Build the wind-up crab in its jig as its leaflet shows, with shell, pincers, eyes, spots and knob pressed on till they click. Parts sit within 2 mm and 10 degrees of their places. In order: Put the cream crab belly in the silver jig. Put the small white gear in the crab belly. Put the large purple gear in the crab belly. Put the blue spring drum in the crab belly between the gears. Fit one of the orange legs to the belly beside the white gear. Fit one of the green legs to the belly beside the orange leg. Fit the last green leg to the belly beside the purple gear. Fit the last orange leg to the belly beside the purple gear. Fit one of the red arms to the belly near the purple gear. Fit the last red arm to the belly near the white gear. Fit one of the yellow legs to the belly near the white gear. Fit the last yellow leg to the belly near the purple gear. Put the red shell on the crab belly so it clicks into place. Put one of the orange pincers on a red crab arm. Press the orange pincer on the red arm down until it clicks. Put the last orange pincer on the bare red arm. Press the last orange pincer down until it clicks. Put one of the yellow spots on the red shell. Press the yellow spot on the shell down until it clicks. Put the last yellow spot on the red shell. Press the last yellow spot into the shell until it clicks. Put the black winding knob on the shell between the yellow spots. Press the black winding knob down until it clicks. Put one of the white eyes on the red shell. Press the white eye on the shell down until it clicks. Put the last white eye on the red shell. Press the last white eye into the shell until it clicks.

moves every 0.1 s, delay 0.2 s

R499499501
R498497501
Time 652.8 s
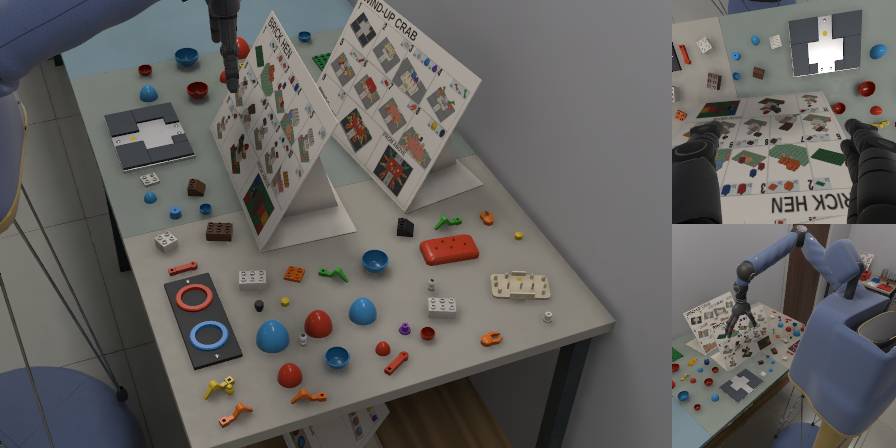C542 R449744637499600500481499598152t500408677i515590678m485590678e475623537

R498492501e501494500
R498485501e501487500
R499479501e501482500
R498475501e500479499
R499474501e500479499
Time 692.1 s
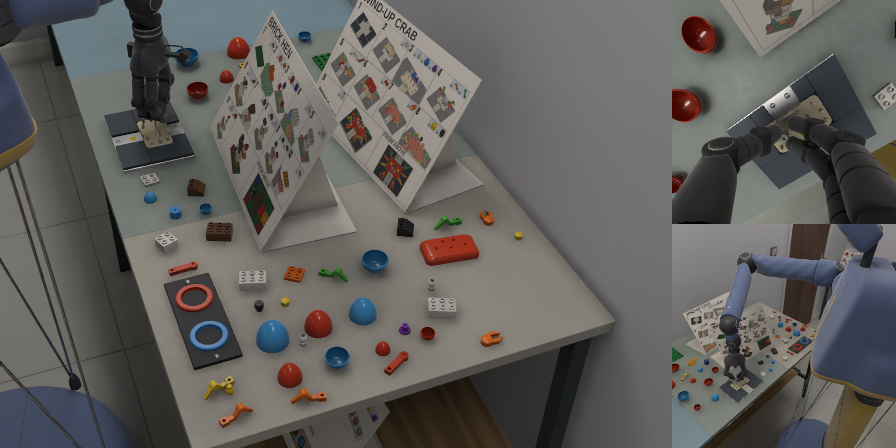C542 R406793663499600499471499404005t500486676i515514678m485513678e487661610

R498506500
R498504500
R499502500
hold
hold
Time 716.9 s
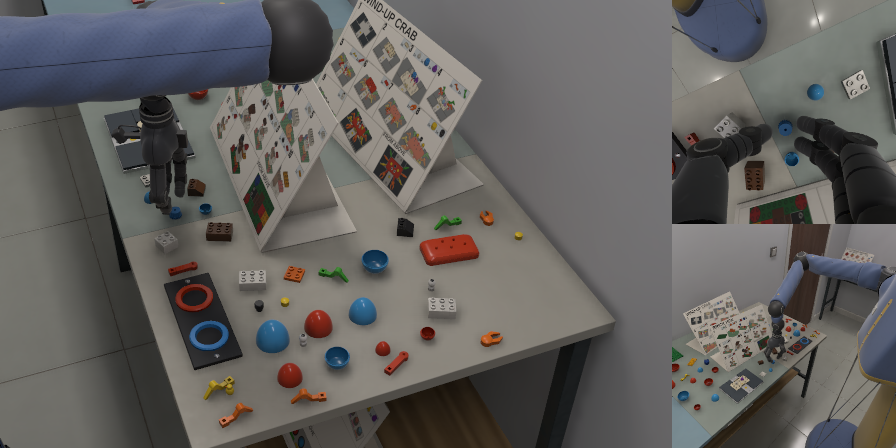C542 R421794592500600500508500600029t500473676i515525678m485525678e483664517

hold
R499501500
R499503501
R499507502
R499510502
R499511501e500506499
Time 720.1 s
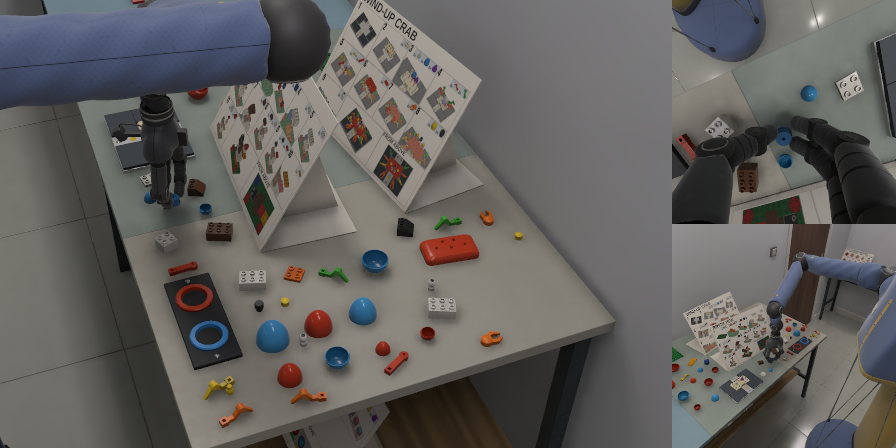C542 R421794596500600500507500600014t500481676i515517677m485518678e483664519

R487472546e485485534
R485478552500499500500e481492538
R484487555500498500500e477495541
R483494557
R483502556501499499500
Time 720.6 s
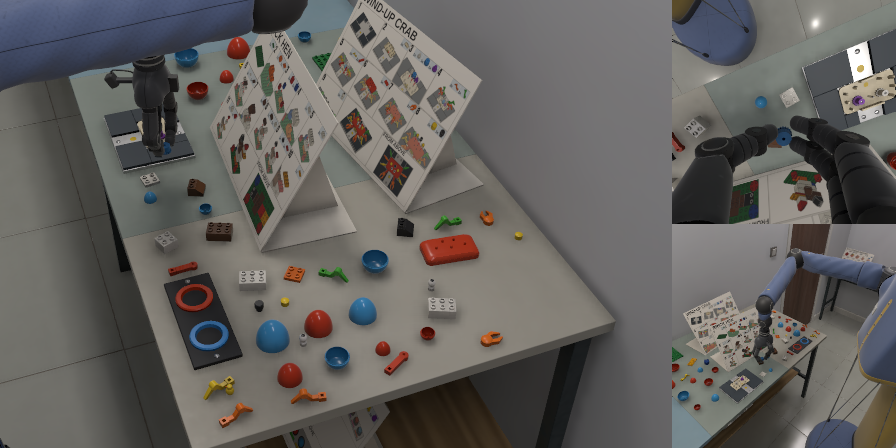C542 R414779623499600500505500600014t500481676i515517677m485518678e472654541

R483509552501499499500
R484514547501499499500e470511536
R486517540501499499500e472512531
R489517531501499499500e477514523
R493516521e483514516
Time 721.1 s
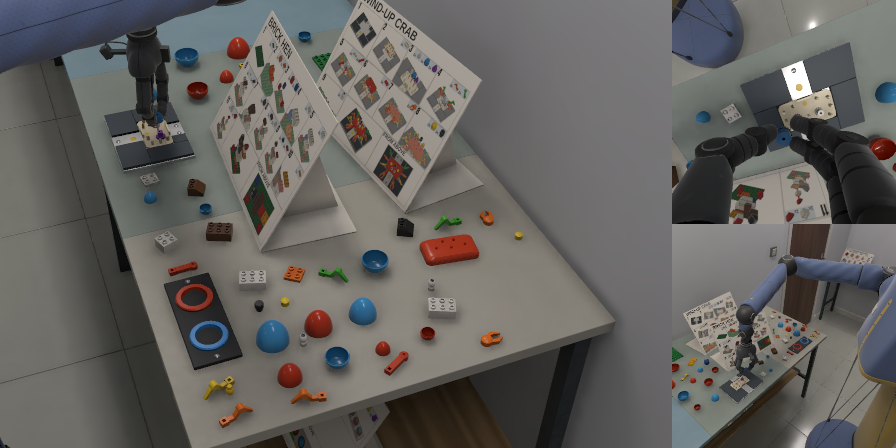C542 R406784649500600500503500600014t500481676i515517677m485518678e459658560

R496513513e489511509
R496510507e493509505
R497505504
R499503501
hold
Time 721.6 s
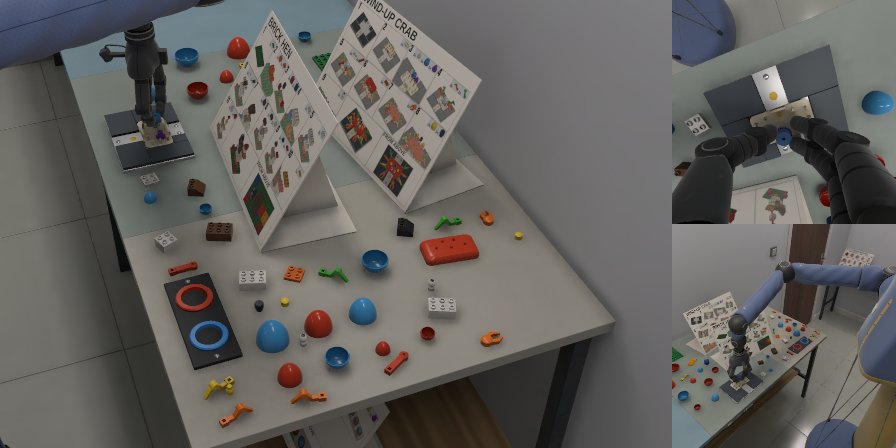C542 R403792658500600500502500600014t500481676i515517677m485518678e449663569

R499499500
hold
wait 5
R499501500
R499503499
R499504499
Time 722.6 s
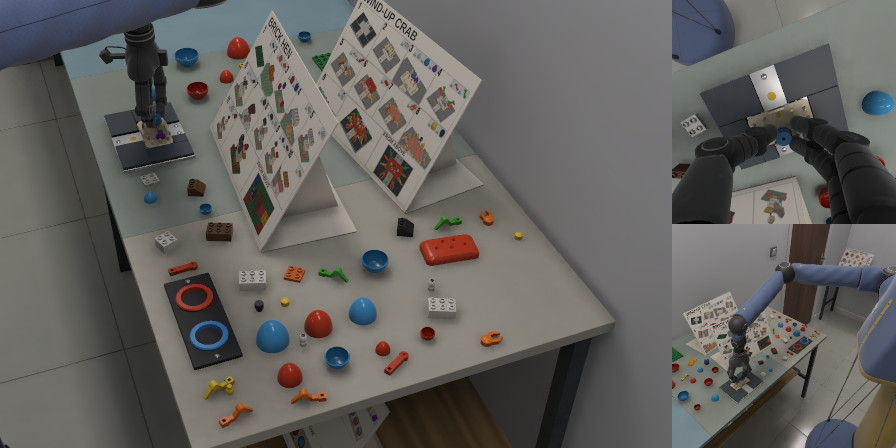C542 R403792659500600501502499600014t500481676i515517677m485518678e449664570

R499505500
R499505500
R498504499
R498503499
R499502500
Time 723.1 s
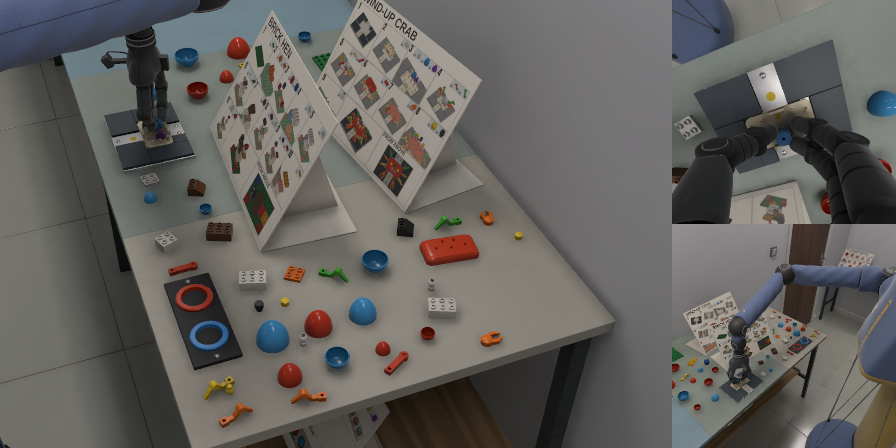C542 R404795659500600501502499600014t500481676i515517677m485518678e449666570

hold
hold
hold
Rt500501500m500498500
Rt500501500m500500501
Rt500498500i500502500m500502500
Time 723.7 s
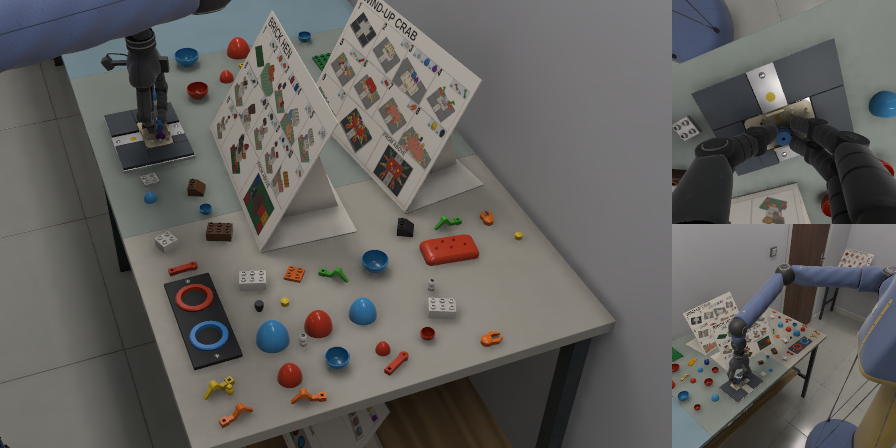C542 R404796659500600501502499600014t500481676i515517677m485518678e448667570

Rt500497500i500503500m500503500
Ri500503500m500504500
hold
hold
Rm500503501
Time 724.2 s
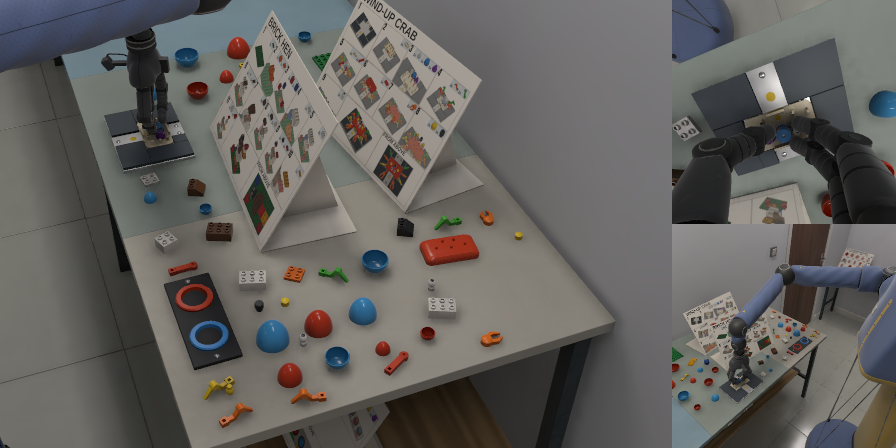C542 R404796659500600501502499600019t500477677i515520677m485519678e448667570

R498498500m500504501
R498496500
R499494499m500503500
R499492499i500501501m500500499
R499491500t500499500
R499492500i500501500m500499500
R498495500i500501500
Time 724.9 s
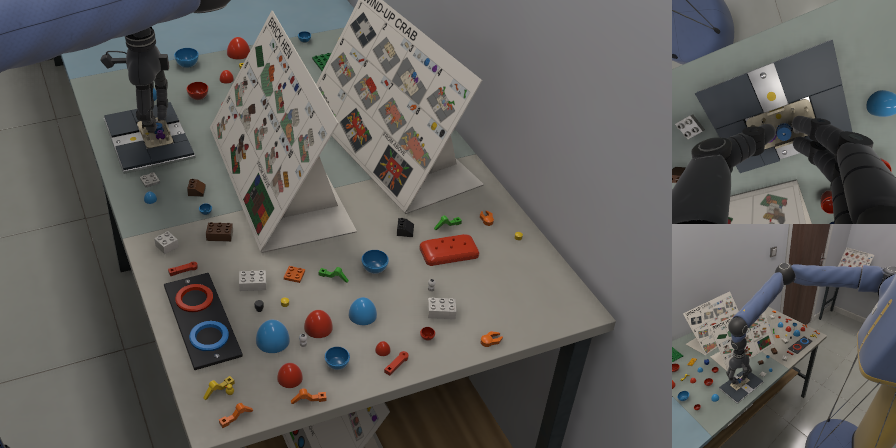C542 R404794658500600501502499600022t500477677i515520678m485523678e449666569

hold
hold
hold
R499497500t500503499i500498499m500498499
R499495499t500508497i500494498m500494498
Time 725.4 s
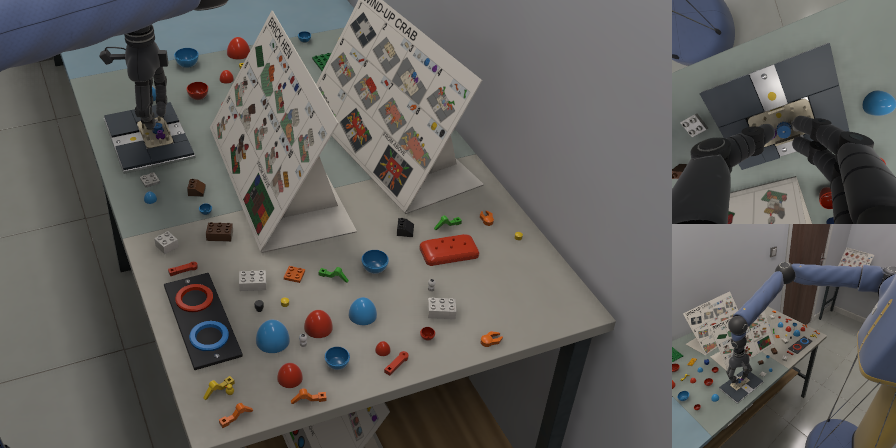C542 R403793659500600501502499600023t500476677i515522678m485522678e449665569

R500491498t500503499i500498499m500497499
R501487495t500508497i500494498m500494498
R503484487t500497502i500502501m500501501e510489491
R506483477t500502500i500499500m500499500e516487485
R511482466t500495502i500503502m500503502e524488475
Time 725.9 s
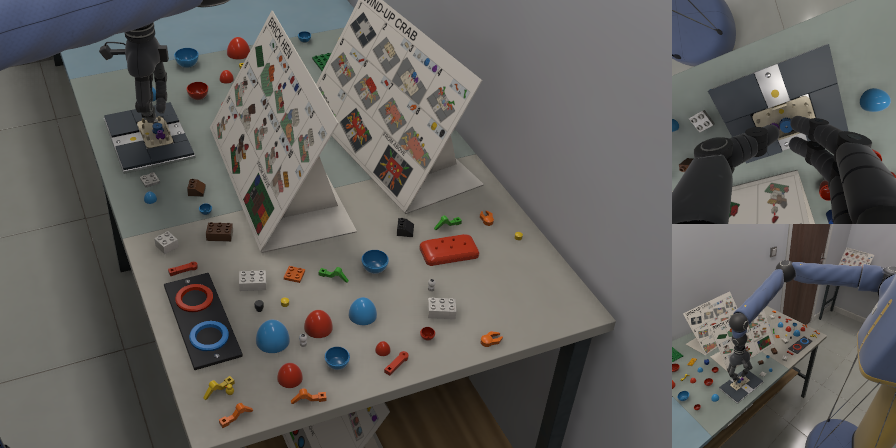C542 R404788657500600501502499600011t500484674i515517676m485517676e451663568

R515483456m500502501e530489466
R518486448500499500500
R519489442
R520490439e533493450
R521492439
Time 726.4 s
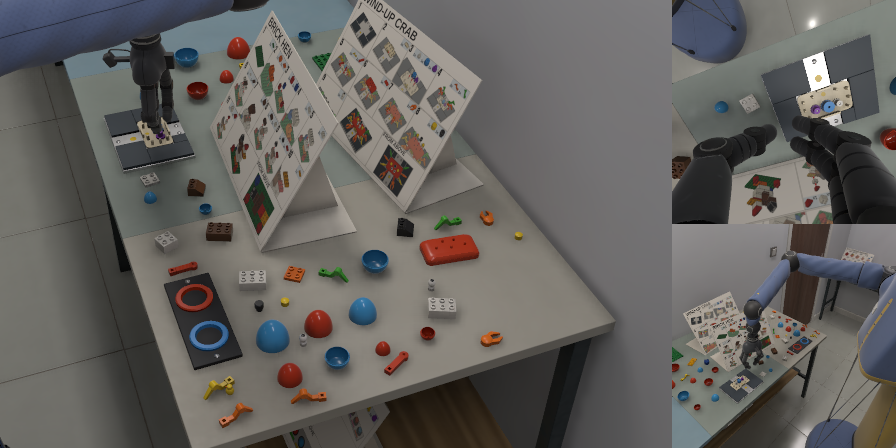C542 R412780634501600502502498600018t500479676i515520678m485520678e466655551

R521494439499499501500
R521496439e526495444
R521498437e523495443
R520499438498499500500e520499441
R520500438e517499440
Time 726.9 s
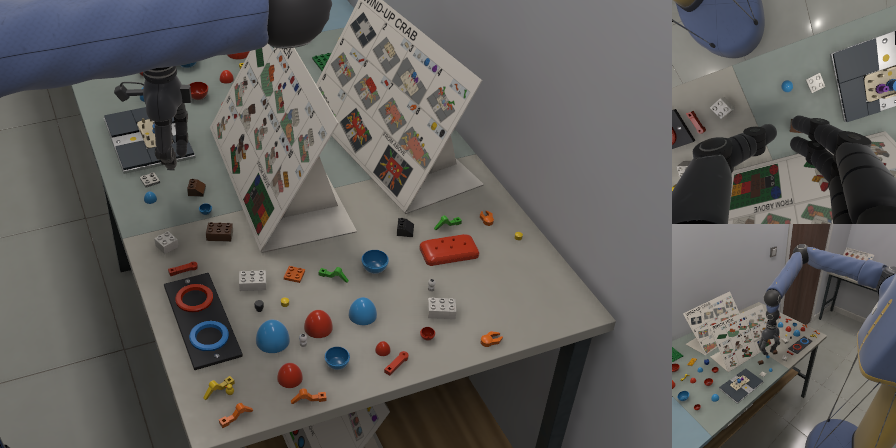C542 R424777599500600503501497600018t500479676i515520678m485520678e483651521

R520501438e515499437
R520503439499499500500e512501434
R520503438e509502431
R520502438498499500500e505502430
R520501438e500502428
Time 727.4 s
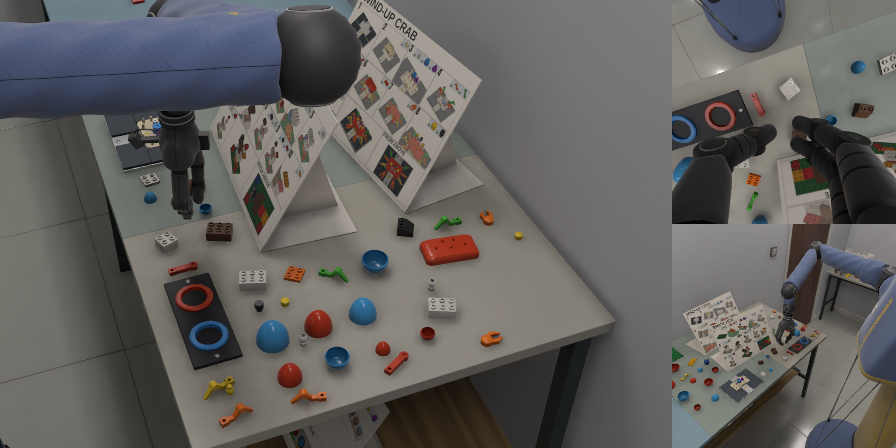C542 R436778565500600502499498600018t500479676i515520678m485520678e492650486

R520500438499499500500e497500424
R519501438e492500422
R519500440
R519501441
R519503441499499499500
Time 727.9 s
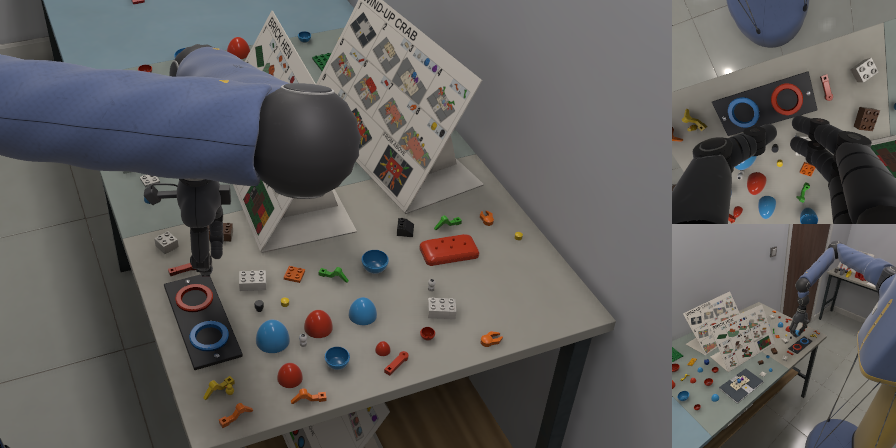C542 R448779530500600501498499600018t500479676i515520678m485520678e491651444

R518503442
R518505442499499500500
R518507443
R517510446
R515512452
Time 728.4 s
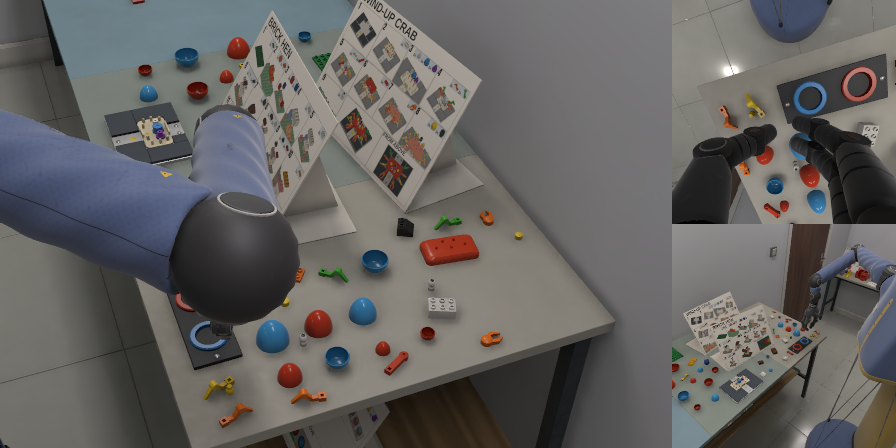C542 R459782497500600501496499600018t500479676i515520678m485520678e476654402

R512513462
R509513471
R505511481
R502509489
R501506494
